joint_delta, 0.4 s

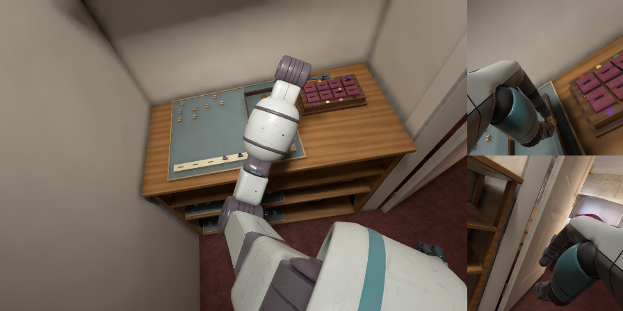R joints 1 27 -43 109 -72 -47 103, 428 -70 624, 56 12 -82, 83 -17 53, 30, tips 21 33 154, 30 83 155, 6 83 154. L joints 36 30 9 108 7 -88 29, 699 527 926, 8 6 -99, -81 -58 -10, 0, tips 21 -43 153, 24 -70 155, 9 -56 79. Torso joints 493. Base. Camera 61 249 1604, 38 40 -83, 51 -84 -18

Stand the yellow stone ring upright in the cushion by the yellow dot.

R500501500500500501501500t500500500i500500500m500500500 L597459423389446537517500t501493498i501506498m500500500 B500500500
